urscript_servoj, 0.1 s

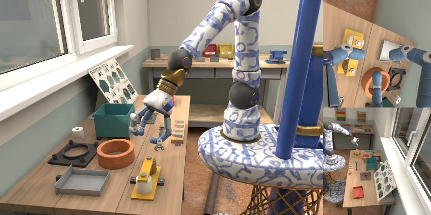R joints -41 0 0 128 5 17 46, 400 307 186, 41 40 -82, 91 -23 35, 46, tips 0 -31 133, 27 15 132, -27 15 132. Torso joints 514. Base. Camera 251 930 523, 13 -92 -36, -99 -13 -2
servoj([-0.7201, -0.0030, -0.0003, 2.2312, 0.0857, 0.3046, 0.8030])
rq_move(173)
set_thumb([0.000, -0.031, 0.133])
set_index([0.027, 0.015, 0.132])
set_middle([-0.027, 0.015, 0.132])
set_torso([0.514])
set_base([0.000, 0.000, 0.0000])

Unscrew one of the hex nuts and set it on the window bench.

servoj([-0.7204, 0.0087, 0.0004, 2.2215, 0.0820, 0.3161, 0.8552])
set_base([0.000, 0.000, 0.0002])
